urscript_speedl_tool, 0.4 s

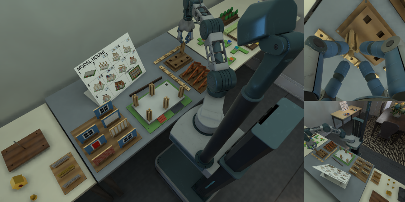R 227 859 1118, 0 100 -1, -76 -1 -65, 32, tips 0 -26 157, 26 0 157, 0 25 157, -25 0 158. Base. Camera 1819, 0 82 57, 100 0 0

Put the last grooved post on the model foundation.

speedl(in_tool([-0.003, -0.006, 0.057, 0.00, 0.00, 0.00]), a=5)
rq_move(204)
set_thumb([0.000, 0.000, 0.000])
set_index([0.000, 0.000, 0.000])
set_middle([0.000, 0.000, 0.000])
set_ring([0.000, 0.000, 0.000])
set_base([0.000, 0.000, 0.000])
